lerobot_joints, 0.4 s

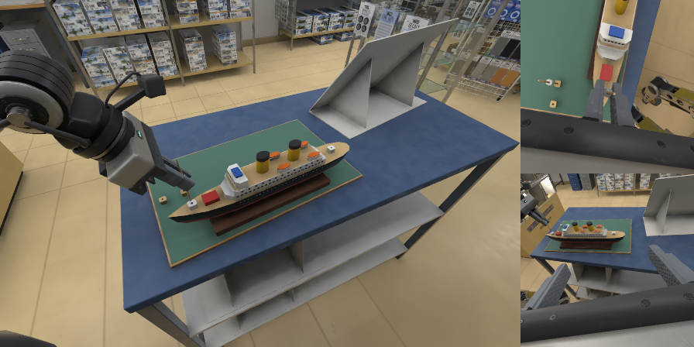R joints -2 57 51 122 -63 88 -29, 339 -323 331, 55 74 -40, 82 -57 8, 110. L joints 102 83 -99 141 -92 60 11, 346 202 161, 34 -39 -86, -75 -66 0, 11. Torso joints 395. Base. Head 13 46. Camera 118 18 449, 68 16 -72, 22 -97 0
{"right_j1.pos": -2.0, "right_j2.pos": 57.1, "right_j3.pos": 51.4, "right_j4.pos": 121.8, "right_j5.pos": -62.5, "right_j6.pos": 87.8, "right_j7.pos": -28.9, "right_grip.pos": 100, "left_j1.pos": 101.6, "left_j2.pos": 82.9, "left_j3.pos": -98.9, "left_j4.pos": 140.9, "left_j5.pos": -92.4, "left_j6.pos": 60.2, "left_j7.pos": 10.8, "left_grip.pos": 10, "t1.pos": 394.7, "forward.pos": 0.0, "left.pos": 0.0, "turn_left.pos": 0.0, "pan.pos": 13.0, "tilt.pos": 46.1}

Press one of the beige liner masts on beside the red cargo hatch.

{"right_j1.pos": -2.0, "right_j2.pos": 57.2, "right_j3.pos": 51.2, "right_j4.pos": 121.7, "right_j5.pos": -62.6, "right_j6.pos": 87.7, "right_j7.pos": -28.9, "right_grip.pos": 100, "left_j1.pos": 99.6, "left_j2.pos": 82.6, "left_j3.pos": -100.0, "left_j4.pos": 140.7, "left_j5.pos": -95.0, "left_j6.pos": 58.4, "left_j7.pos": 11.0, "left_grip.pos": 0, "t1.pos": 394.6, "forward.pos": 0.0, "left.pos": 0.0, "turn_left.pos": 0.0, "pan.pos": 13.0, "tilt.pos": 46.1}
